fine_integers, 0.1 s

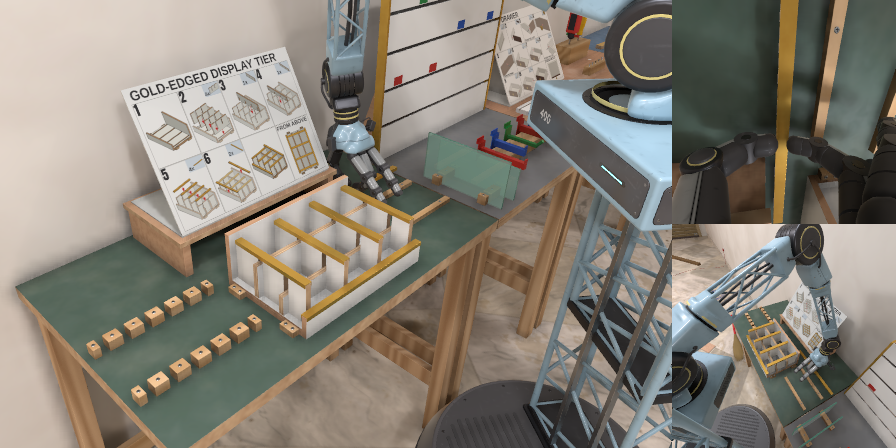R 409 -473 29, -10 12 -99, -61 78 16, 9, tips 0 -19 157, 30 120 161, 0 13 159, -30 120 161. Base. Camera 674 797 768, -15 -82 -55, -99 16 3
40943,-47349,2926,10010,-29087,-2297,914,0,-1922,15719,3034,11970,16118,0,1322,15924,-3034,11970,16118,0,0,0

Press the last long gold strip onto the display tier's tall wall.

41015,-47338,8279,10012,-29072,-2317,0,0,-1543,15634,3034,11180,16711,0,853,15734,-3034,11180,16710,4,0,2
